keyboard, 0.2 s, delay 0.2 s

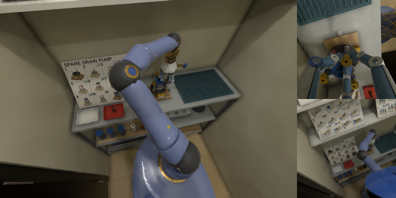R 116 530 524, 2 100 1, -52 2 -85, 18, tips 0 -18 146, 16 8 146, -14 9 146. Base. Head -11 55. Camera 674, 0 81 58, 100 0 0

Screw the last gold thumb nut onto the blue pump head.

> d1 r2 w1 x1 thumb 0 -12 5 index 15 5 7 middle -12 10 7
